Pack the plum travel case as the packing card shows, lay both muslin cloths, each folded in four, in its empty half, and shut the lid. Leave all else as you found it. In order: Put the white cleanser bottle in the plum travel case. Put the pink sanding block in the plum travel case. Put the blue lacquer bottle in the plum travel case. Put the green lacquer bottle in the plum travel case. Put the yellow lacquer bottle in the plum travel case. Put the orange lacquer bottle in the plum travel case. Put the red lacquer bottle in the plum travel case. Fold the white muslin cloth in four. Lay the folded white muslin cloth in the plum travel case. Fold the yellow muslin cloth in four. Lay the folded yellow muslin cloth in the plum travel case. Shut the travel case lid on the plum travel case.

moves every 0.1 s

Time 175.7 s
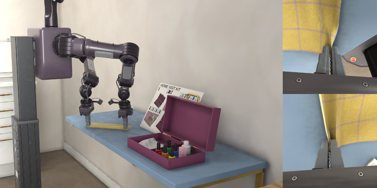C510 R477650789504599516526483595002e484534721 L420650804504599516475517405002e412549858

hold
R499500501
hold
R499499500
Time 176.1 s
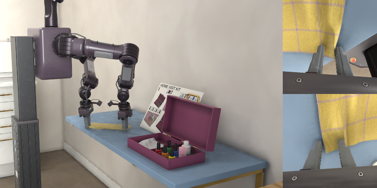C510 R477651788504599516526483595029e484535720 L419651804504599516475517405027e412549858

hold
L499500499
R499497500 L499498499
R499485499497500500500 L498486499498500501500
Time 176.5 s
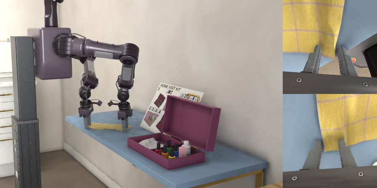C510 R477651788504599516526483595029e484535720 L419651803504599516475517405029e412549857

R497474497495501501532 L499474498495501501532
R493473497494505502500 L503473502494505501500e493479520
R490478497494509503500 L507478507494509501500e490478522
R489487497496513503500 L511487511495513500500e488482521
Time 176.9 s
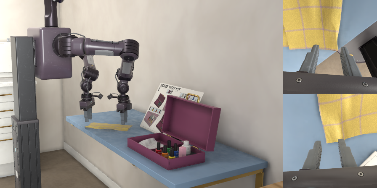C510 R475640787502600508533492594030e484529721 L421640804504600508468509406045e410542865

R489494498498517503500 L514495514497517499500
R488498497499518503500 L515498516497518499500
R487498497499518503500 L515498516497518499500
R486498498500518502500 L515499516497519500500
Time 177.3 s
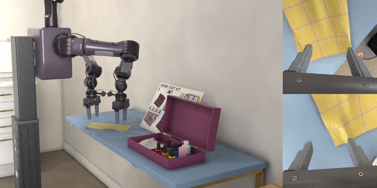C510 R470639786499600506557496582061e484531720 L428639811506600502444505417061e404536873

R487499499500518502500e500502500 L515499516497519500500
R487500500500518503500e500503501 L515499515497518499500
R486499502500517503500 L516499514498518499500
R486500503500517503500 L516500512498518500500e499490502
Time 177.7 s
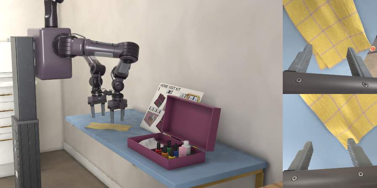C510 R465639786497600506575498566061e484533719 L434639817506600496426502433061e400532877

R487500505501518503500 L517500510497518501500
R488501505501518502500 L515501506497518500500
R489501505501518501500 L512501504498518499500
R489501506502518501500 L511501504499519499500
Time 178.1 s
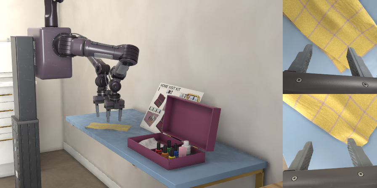C510 R459639788496600509592500540061e484536720 L442639821504599490409500459061e400529876

R489501508502518501500 L511501503499519499500
R489501509502518500500 L511501502498518499500
R489502509502518500500 L511501501498518499500
R489502510502518500500 L511502501498518500500
